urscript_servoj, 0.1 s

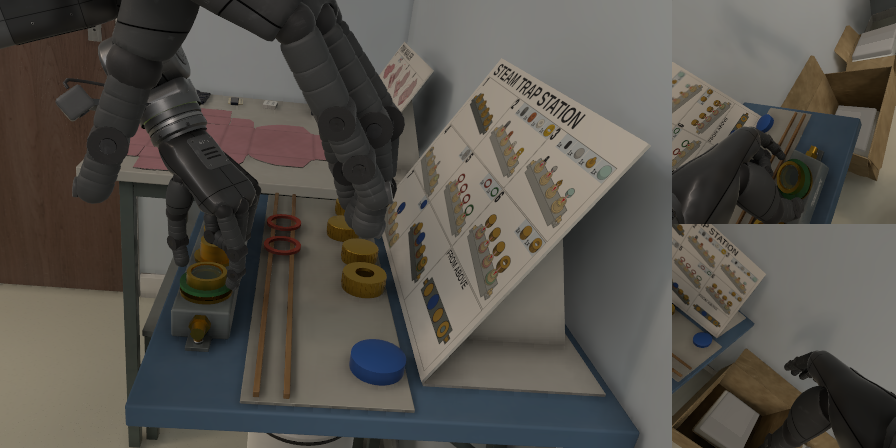R joints 106 60 -55 99 -101 104 -147, 473 -340 282, 0 0 -100, 100 0 0, 96, tips 15 -12 123, 21 106 124, 4 106 125, -13 107 122, -28 104 102. L joints 113 26 -103 114 72 -56 58, 446 -23 64, 0 0 -100, -78 63 0, 37, tips 15 -11 125, 15 -82 125, 6 -44 67, -10 -41 60, -22 -40 55. Torso joints 245. Base. Camera 478 -603 386, 15 90 -41, 99 -12 11
servoj([1.8534, 1.0501, -0.9525, 1.7265, -1.7558, 1.8222, -2.5572]) # right
rq_move(0) # right
set_thumb([0.015, -0.012, 0.123]) # right
set_index([0.021, 0.106, 0.124]) # right
set_middle([0.004, 0.106, 0.125]) # right
set_ring([-0.013, 0.107, 0.122]) # right
set_little([-0.028, 0.104, 0.102]) # right
servoj([1.9663, 0.4602, -1.7929, 1.9826, 1.2521, -0.9750, 1.0080]) # left
rq_move(157) # left
set_thumb([0.015, -0.011, 0.125]) # left
set_index([0.015, -0.082, 0.125]) # left
set_middle([0.006, -0.044, 0.067]) # left
set_ring([-0.010, -0.041, 0.060]) # left
set_little([-0.022, -0.040, 0.055]) # left
set_torso([0.245])
set_base([0.000, 0.000, 0.0000])

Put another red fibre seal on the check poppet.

servoj([1.8542, 1.0480, -0.9532, 1.7266, -1.7568, 1.8232, -2.5554]) # right
servoj([1.9669, 0.5524, -1.7556, 1.9236, 1.4539, -0.9069, 0.6230]) # left
rq_move(143) # left
set_thumb([0.015, -0.008, 0.125]) # left
set_index([0.015, -0.086, 0.125]) # left
set_middle([0.006, -0.044, 0.071]) # left
set_ring([-0.010, -0.041, 0.062]) # left
set_little([-0.021, -0.040, 0.057]) # left
set_base([0.000, 0.000, 0.0002])
